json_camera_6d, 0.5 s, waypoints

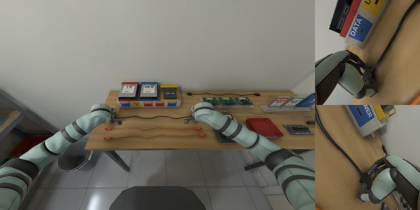R 225 74 645, 24 64 73, -3 -74 67, 10, tips 14 22 90, 16 54 91, 5 36 58. L -271 81 639, -25 65 72, 1 74 -67, 11, tips 14 -23 90, 15 -55 91, 5 -37 59. Base. Head 0 40. Camera 1348, 0 -67 -74
{"right": {"position": [0.225, 0.074, 0.645], "rotation": [-0.970, 0.182, 0.162, -0.028, -0.744, 0.667], "gripper": 0.010, "thumb": [0.014, 0.022, 0.090], "index": [0.016, 0.054, 0.091], "middle": [0.005, 0.036, 0.058]}, "left": {"position": [-0.271, 0.081, 0.639], "rotation": [0.969, 0.157, 0.191, 0.011, 0.745, -0.667], "gripper": 0.011, "thumb": [0.014, -0.023, 0.090], "index": [0.015, -0.055, 0.091], "middle": [0.005, -0.037, 0.059]}, "base": [0.000, 0.000, 0.000], "head": [-0.001, 0.691]}

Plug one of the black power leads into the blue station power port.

{"right": {"position": [0.223, 0.063, 0.633], "rotation": [-0.970, 0.182, 0.161, -0.028, -0.744, 0.667], "gripper": 0.000, "thumb": [0.015, 0.033, 0.087], "index": [0.017, 0.044, 0.087], "middle": [0.005, 0.036, 0.055]}, "left": {"position": [-0.269, 0.071, 0.627], "rotation": [0.969, 0.168, 0.182, -0.003, 0.743, -0.670], "gripper": 0.000, "thumb": [0.015, -0.027, 0.089], "index": [0.015, -0.050, 0.089], "middle": [0.005, -0.037, 0.056]}, "base": [0.000, 0.001, 0.001], "head": [0.000, 0.691]}
